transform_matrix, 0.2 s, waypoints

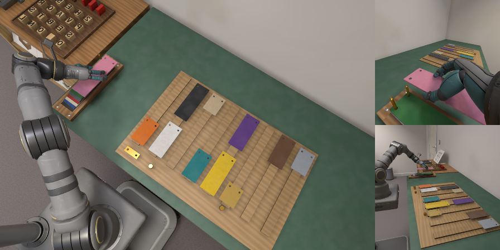R 463 340 961, 66 1 -75, 14 -98 11, 47, tips 13 7 105, 18 60 105, 4 73 106. Base. Camera 246 -173 1702, 30 17 -94, 58 -82 4
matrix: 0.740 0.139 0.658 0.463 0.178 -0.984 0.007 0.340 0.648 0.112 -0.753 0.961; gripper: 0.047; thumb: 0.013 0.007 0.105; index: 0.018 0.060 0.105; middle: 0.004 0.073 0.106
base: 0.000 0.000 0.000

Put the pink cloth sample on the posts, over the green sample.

matrix: 0.741 0.134 0.658 0.465 0.175 -0.985 0.004 0.355 0.648 0.112 -0.753 0.960; gripper: 0.032; thumb: 0.012 0.015 0.104; middle: 0.004 0.067 0.105
